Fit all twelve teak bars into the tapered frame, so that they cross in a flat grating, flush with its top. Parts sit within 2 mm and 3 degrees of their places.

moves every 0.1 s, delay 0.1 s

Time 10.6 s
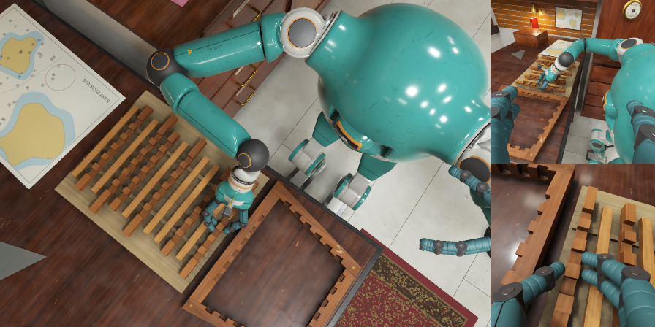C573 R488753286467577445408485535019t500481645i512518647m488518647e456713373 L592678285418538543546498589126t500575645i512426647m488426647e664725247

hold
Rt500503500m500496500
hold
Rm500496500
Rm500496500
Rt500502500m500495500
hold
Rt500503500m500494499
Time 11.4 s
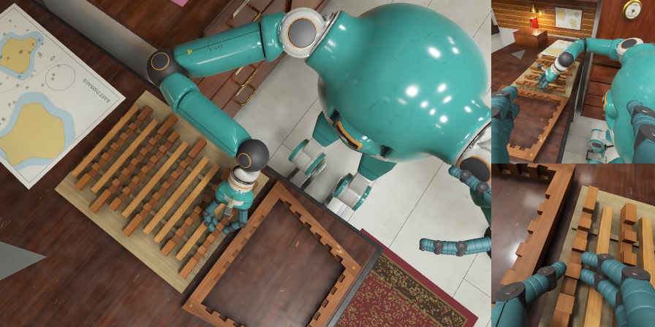C573 R488753286467577445408485535015t500483646i512518647m488513648e456713373 L592678285418538543546498589126t500575645i512426647m488426647e664725247

Rt500504500m500493498
Rt500505499m500492497
Rt500506498m500493497
hold
hold
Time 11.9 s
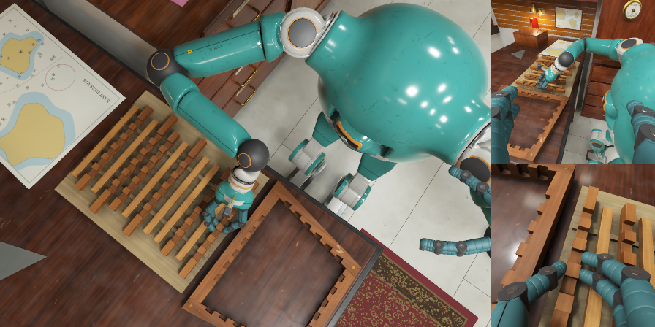C573 R488753286467577445408485535014t500484646i512518647m488513648e456713373 L592678285418538543546498589126t500575645i512426647m488426647e664725247

R500493500
R501485499
R505480495
R512479489
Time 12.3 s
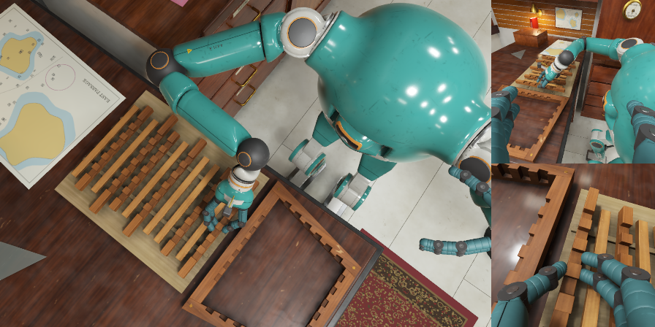C573 R488749286467577445408485535014t500484646i512518647m488513648e456710371 L592678285418538543546498589126t500575645i512426647m488426647e664725247

R522484481499500498500
R530490474499501497500
R534496470499501497500
R535498468498500498500
